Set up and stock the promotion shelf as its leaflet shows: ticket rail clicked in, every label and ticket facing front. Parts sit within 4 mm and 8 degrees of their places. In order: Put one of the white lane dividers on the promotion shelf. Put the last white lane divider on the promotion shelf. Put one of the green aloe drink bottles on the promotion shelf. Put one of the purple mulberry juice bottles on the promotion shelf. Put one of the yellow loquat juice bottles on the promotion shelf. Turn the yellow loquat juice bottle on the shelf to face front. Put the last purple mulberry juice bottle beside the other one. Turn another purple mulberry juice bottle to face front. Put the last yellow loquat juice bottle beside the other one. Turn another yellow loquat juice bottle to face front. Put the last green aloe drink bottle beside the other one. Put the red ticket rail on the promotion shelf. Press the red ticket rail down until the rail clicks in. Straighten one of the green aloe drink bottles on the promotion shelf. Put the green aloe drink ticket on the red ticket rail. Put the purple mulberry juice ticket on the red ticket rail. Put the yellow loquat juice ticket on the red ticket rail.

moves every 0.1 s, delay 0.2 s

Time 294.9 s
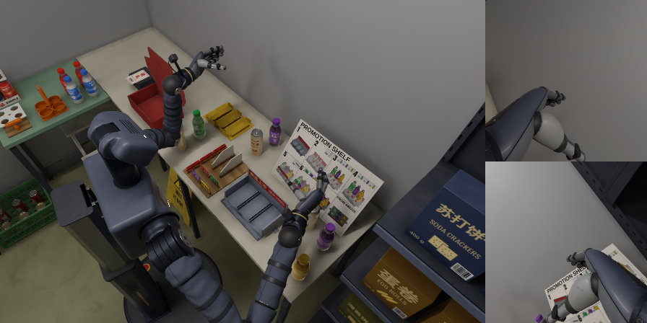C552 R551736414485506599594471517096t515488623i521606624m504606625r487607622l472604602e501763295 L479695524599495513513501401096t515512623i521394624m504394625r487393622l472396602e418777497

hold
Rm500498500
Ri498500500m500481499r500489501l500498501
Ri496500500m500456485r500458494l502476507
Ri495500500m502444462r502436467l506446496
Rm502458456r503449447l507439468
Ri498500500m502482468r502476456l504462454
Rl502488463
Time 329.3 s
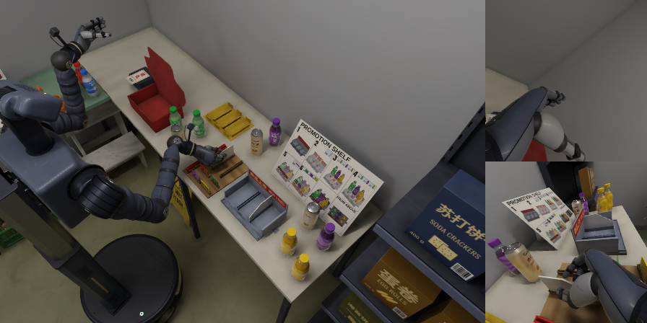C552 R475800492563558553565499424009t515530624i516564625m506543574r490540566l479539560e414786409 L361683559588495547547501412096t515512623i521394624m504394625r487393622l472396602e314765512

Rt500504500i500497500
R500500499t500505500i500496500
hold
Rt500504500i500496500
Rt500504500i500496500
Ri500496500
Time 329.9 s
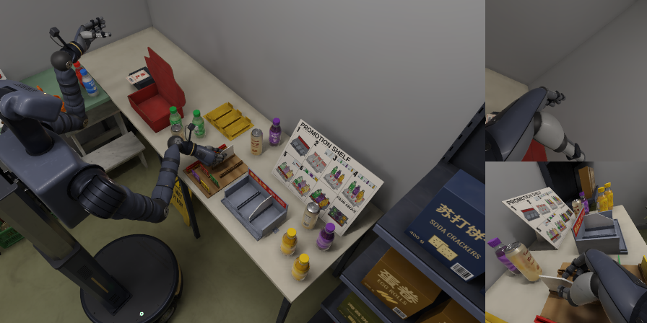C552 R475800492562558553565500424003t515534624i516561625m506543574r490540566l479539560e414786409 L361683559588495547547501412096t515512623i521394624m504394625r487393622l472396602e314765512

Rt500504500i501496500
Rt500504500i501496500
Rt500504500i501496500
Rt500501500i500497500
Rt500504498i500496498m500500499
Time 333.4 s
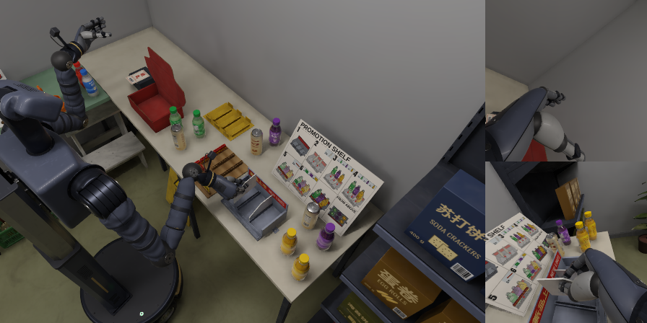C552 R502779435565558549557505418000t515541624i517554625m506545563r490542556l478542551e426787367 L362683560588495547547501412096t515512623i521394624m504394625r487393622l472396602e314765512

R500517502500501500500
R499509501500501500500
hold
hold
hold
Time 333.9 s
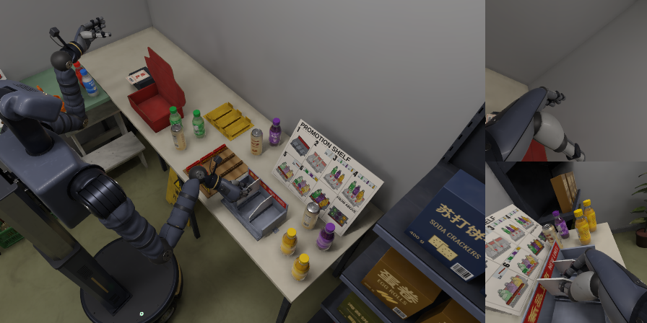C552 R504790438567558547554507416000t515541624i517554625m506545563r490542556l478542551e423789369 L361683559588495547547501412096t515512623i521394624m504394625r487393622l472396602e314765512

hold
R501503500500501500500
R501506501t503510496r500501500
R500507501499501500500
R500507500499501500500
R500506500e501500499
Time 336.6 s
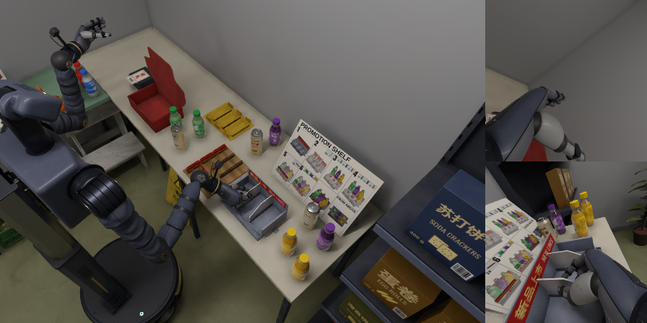C552 R504799438568558545552506415004t515533624i516560625m507545565r490542558l478541552e421789370 L361683559588495547547501412096t515512623i521394624m504394625r487393622l472396602e314765512

R498496499m500500505r500498503
R495489497r500500502l500499502
R492481496m500500502r500500502l500500502
R489473498500499500500e504499499
R485471509500498499500t500491501i499509500r500501501e505500507
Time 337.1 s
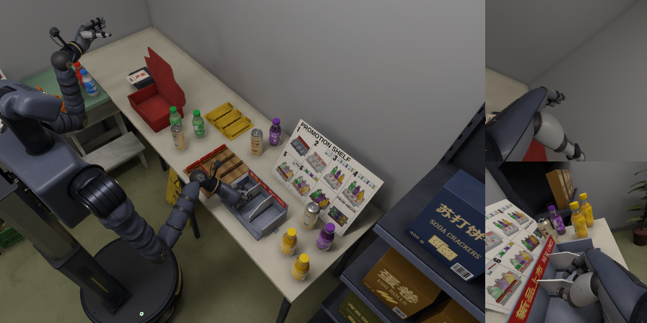C552 R503797437568558545552506415006t515532624i516562626m507544573r490540564l479539558e421789369 L362683559588495547547501412096t515512623i521394624m504394625r487393622l472396602e314765512

R479473523499496499500t500484501i499515500r500501501e503501519
R475479535499495500500t500486500e501502527
R473485542500494500500e499501530
R473490544500493499500e497501530
R474492544499492499500e496500530
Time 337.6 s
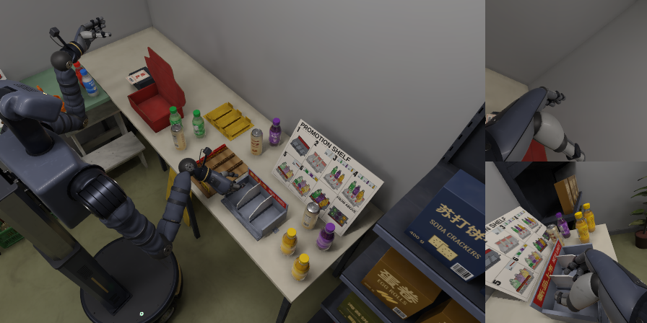C552 R493783446565558549557505418025t515519625i515575626m507544574r490540566l479539560e422790376 L361683559588495547547501412096t515512623i521394624m504394625r487393622l472396602e314765512

R474492544499492499500e496499531
R473491545500492500500e495497532
R473492545500492500500e494496532
R473492545500492499500e494495532
R473491544500493499500e493494532
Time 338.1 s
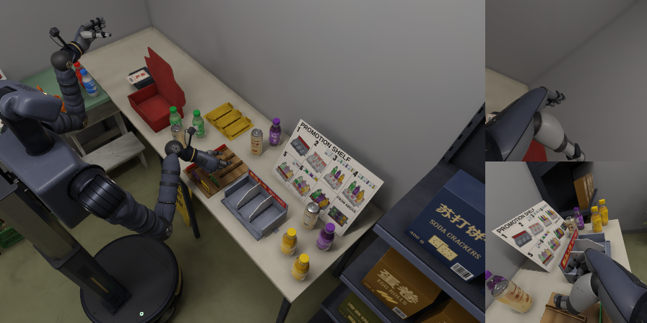C552 R478778470559558557568504426029t515517624i515577626m507544574r490541566l479539560e420789393 L361683559588495547547501412096t515512623i521394624m504394625r487393622l472396602e314765512

R473491544500493500500e492492532
R473491544500492499500e494490530
R473491545500492499500e506485529
R473491545499492500500e518480529
R474492544499492500500e521476530
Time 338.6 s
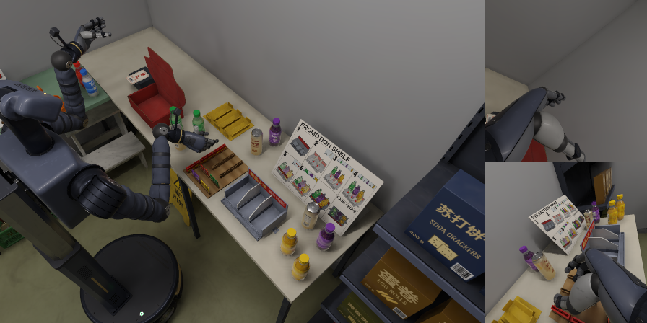C552 R462773495551557564577502436029t515517624i515577626m507544574r490541566l479539560e416785411 L361683559588495547547501412096t515512623i521394624m504394625r487393622l472396602e314765512

R474493543500492500500e518474531
R474492543500492500500e514471532
R476494539500494500500e510471530
R480499533500496500500e505474526
R485505524500497500500e503480519
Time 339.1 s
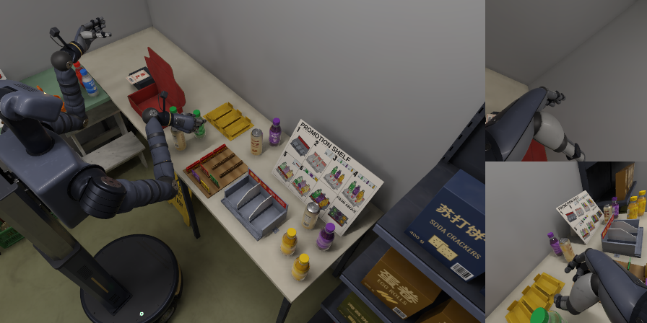C552 R447769520543557570585500448029t515517624i515577626m507544574r490541566l479539560e424772428 L362683559588495547547501412096t515512623i521394624m504394625r487393622l472396602e314765512

R492509514e504487510
R496508506e503493504
hold
R500500500
hold
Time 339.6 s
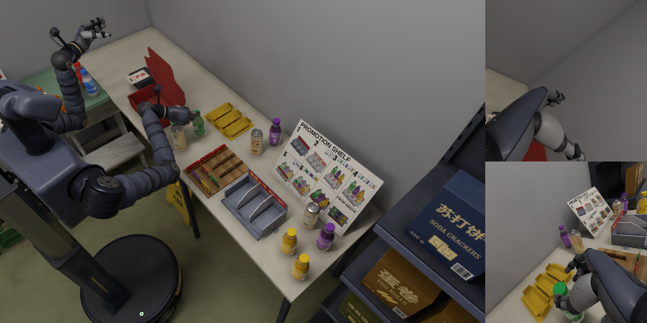C552 R440771532540557572587500451029t515517624i515577626m507544574r490541566l479539560e426762438 L361683559588495547547501412096t515512623i521394624m504394625r487393622l472396602e314765512

hold
R502507503t500501500i500498500e503496502
R503513506e505493503
R505515508500500501500e505492504
R505515508e504492505
R504513507e502493504
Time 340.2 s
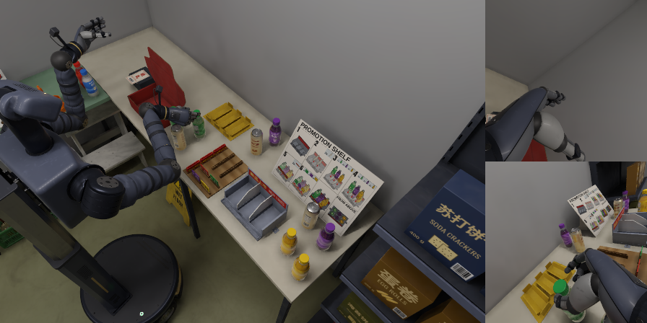C552 R441774533540557572587500451028t515517624i515576626m507544574r490541566l479539560e427760438 L361683559588495547547501412096t515512623i521394624m504394625r487393622l472396602e314765512

R502510505e501495503
R501505502
hold
hold
Rt500504500i500495500
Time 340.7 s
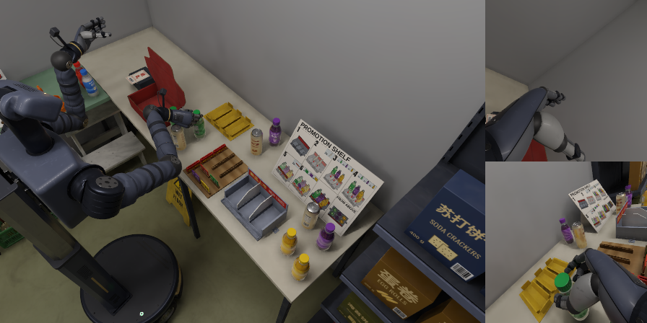C552 R443781537540557572587500451027t515517624i515576626m507544574r490541566l479539560e428757440 L361683559588495547547501412096t515512623i521394624m504394625r487393622l472396602e314765512

Ri500494500
Rt500504500i500494500
Rt500504500i500494500
Ri500494500
Rt500504500i500499499
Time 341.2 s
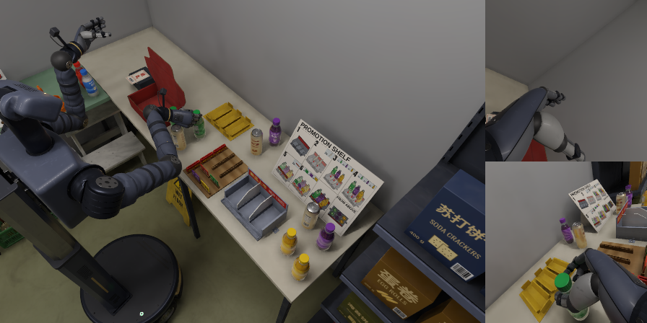C552 R443781536539557572587501451021t515521624i515570626m507544574r490541566l479539560e428757440 L361683559588495547547501412096t515512623i521394624m504394625r487393622l472396602e314765512

Rt500504500
Rt500505499i501492498r500500499l500500499
Rt501509498i502483497m500500497r500500497l500500497
Rt501514496i503478494l501500497
Rt501516496i503481495m500500497r500500497
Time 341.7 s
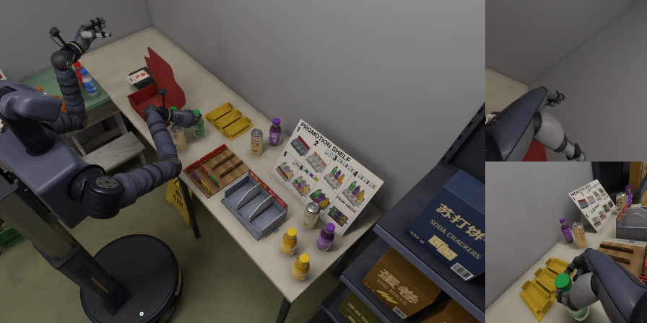C552 R443781536539558572587501451016t515525624i515568625m507544574r490540566l478539559e428757440 L361683559588495547547501412096t515512623i521394624m504394625r487393622l472396602e314765512

Rt502518496m500500497r500500497l501501498
Rm500500497l501500498
Rm500500497r500500497l500500498
Rt501518495m500500497r500500497l500500498
hold
Rm500500497r500501497l500501498
R499500500
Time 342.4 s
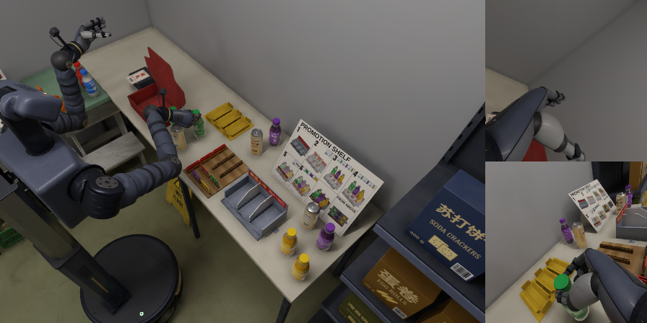C552 R443781536539558572587500451015t515524624i516565626m507544567r490540560l479540554e428757440 L361683559588495547547501412096t515512623i521394624m504394625r487393622l472396602e314765512

R499500501
Rm500501498r499501499l500501498
hold
hold
R500497499t502517495r500501499
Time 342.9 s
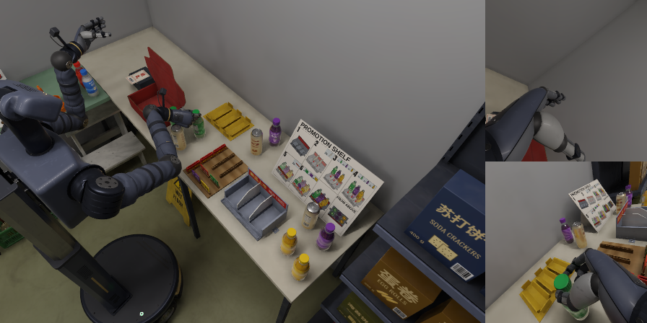C552 R442781537540557572587500451015t515524624i516566626m507544564r490542557l478541552e428757441 L361683559588495547547501412096t515512623i521394624m504394625r487393622l472396602e314765512

R501493499e506494501
R502486496500499499500e514490499
R504480492500497499500e517495494
R507476485500495500500
R511473479500493500500
